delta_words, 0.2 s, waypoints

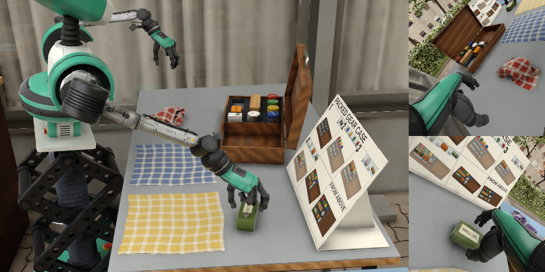R 96 827 1166, 6 100 0, 98 -6 -21, 63, tips 15 8 124, 24 86 125, 6 86 125, -10 40 66, -22 39 60. L -186 703 2028, 0 100 -1, -85 0 52, 70, tips 15 -4 124, 24 -89 126, 7 -89 125, -10 -40 66, -22 -39 59. Base. Camera 1702, -1 46 89, 100 3 0

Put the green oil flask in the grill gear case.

R right 1 down 14 away 1 tipaway 0 close 5t500505500i500497500m500497500r500500500l500501500 L tipaway 0 open 1t500500500i500500500m500500500r500500500l500500500 B500500500
